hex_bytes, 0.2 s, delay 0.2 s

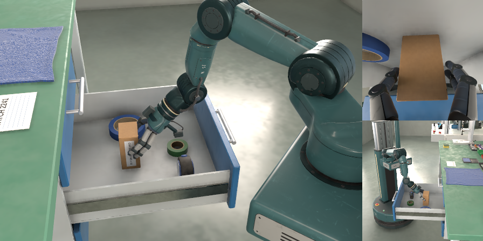R -130 681 831, -70 70 -11, 16 0 -99, 84, tips 0 -50 122, 10 48 124, -10 48 124. Camera 751, 0 59 81, 100 0 0

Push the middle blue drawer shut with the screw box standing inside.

8008056DE80080F80334A800800800800800800800800800
